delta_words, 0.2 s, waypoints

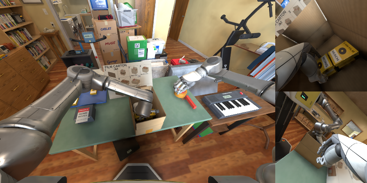R 272 434 418, -30 95 -3, -91 -30 -30, 10, tips 16 37 134, 25 63 135, 6 64 135, -11 64 131. L 10 620 360, -6 100 -7, 23 -5 -97, 44, tips 12 -9 134, 16 -93 136, 7 -47 80, -11 -43 71. Base. Head 0 46. Camera 1466, 0 72 70, 100 0 0

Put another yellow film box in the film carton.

R right 0 tipaway 0 open 1t500500500i500500500m500501500r500500500 L up 25 open 1t499500500i500500500m500499499r500500500 B500500500
